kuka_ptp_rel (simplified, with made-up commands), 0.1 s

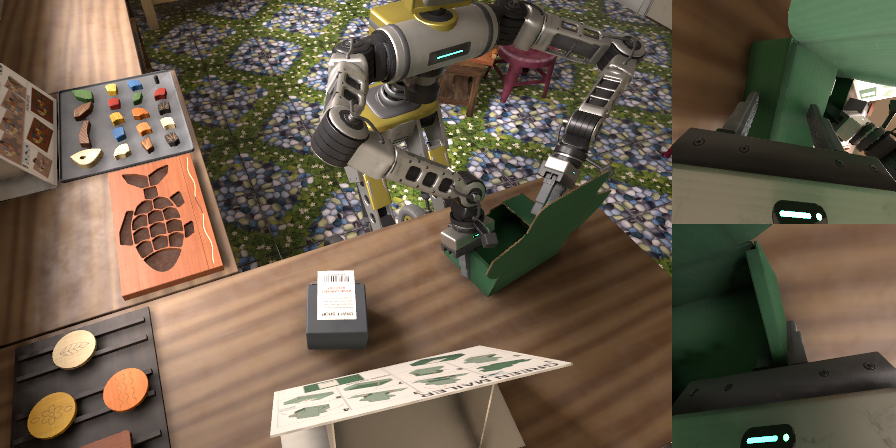R joints 100 37 -123 107 67 -55 76, 485 -154 20, 36 3 -93, 7 -100 0, 9. L joints 77 49 -91 114 -109 41 -99, 462 58 83, 35 -59 -73, 7 -76 65, 64. Torso joints 283. Base. Camera 853 -690 867, -57 30 -77, 46 89 0

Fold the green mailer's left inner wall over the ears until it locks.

R: PTP_REL {A1 0.18, A2 0.03, A3 0.05, A4 0.10, A5 0.18, A6 -0.12, A7 -0.07}
R: GRIP(7.6)
L: PTP_REL {A1 3.00, A2 -5.00, A3 -1.47, A4 -2.12, A5 0.02, A6 7.71, A7 1.48}
SET_torso({t1 -1.3})
